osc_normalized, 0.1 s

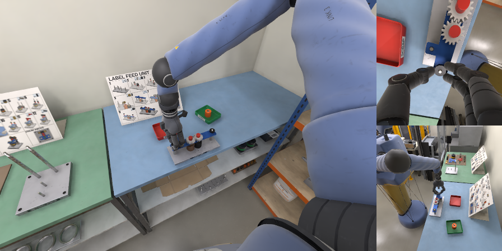R 602 -110 105, -1 0 -100, -95 -31 1, 19, tips 0 -21 175, 15 20 177, -15 20 177. Base. Camera 134 -32 674, 68 -22 -70, -32 -95 0

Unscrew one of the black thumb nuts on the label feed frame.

[-0.003, -0.001, 0.002, -0.003, -0.002, 0.307, 0.94, 0.000, 0.000, 0.000, 0.000, 0.000, 0.000, 0.000, 0.000, 0.000, 0.000, 0.000, 0.000]
